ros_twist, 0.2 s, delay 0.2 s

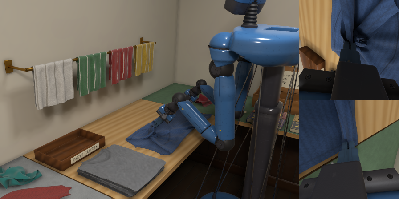R 512 -321 45, 60 0 -80, 80 0 60, 3. L 431 187 94, 59 1 -81, -81 0 -59, 2. Base. Camera -316 1478 769, 50 -80 -33, -85 -53 2

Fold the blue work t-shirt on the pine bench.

right_twist: {linear: {x: -0.028, y: 0.000, z: -0.022}, angular: {x: 0.00, y: -0.20, z: 0.00}}
right_gripper: {position: 0.002}
left_twist: {linear: {x: -0.080, y: 0.002, z: -0.077}, angular: {x: 0.00, y: -0.10, z: 0.01}}
left_gripper: {position: 0.000}
cmd_vel: {linear: {x: 0.000, y: 0.000}, angular: {z: 0.00}}
